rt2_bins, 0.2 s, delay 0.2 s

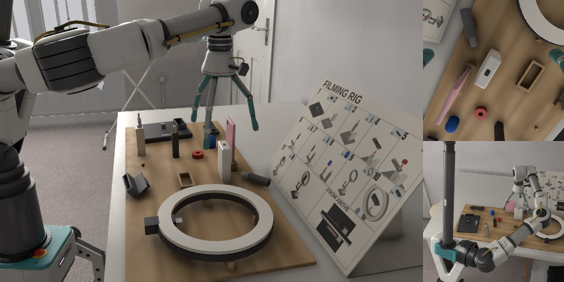R 694 -141 144, 0 1 -100, -97 -22 0, 175, tips 0 -99 198, 83 46 201, -89 51 197. Base. Camera 707 -1001 476, -3 92 -39, 100 4 0

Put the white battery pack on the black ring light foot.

0 128 128 127 127 129 126 0 128 128 128 128 128 128 128 128 128 128 128 128
